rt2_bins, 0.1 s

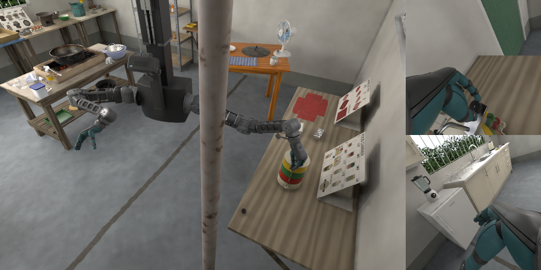R 504 -286 297, 81 17 -55, 13 -98 -12, 96, tips 15 -12 123, 21 106 124, 4 106 125, -13 107 122. L 296 850 239, 0 0 -100, -75 -66 0, 6, tips 5 -31 125, 26 -60 126, 7 -44 70, -10 -41 63. Base. Camera 1248 593 1219, -72 -19 -66, -25 97 -1

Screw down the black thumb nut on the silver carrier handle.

0 128 128 128 128 128 128 0 128 128 128 128 128 128 128 128 128 128 128 128 128 128 128 128 128 128 255 124 136 130 132 121 130 128 128 128 128 128 128 128 128 128
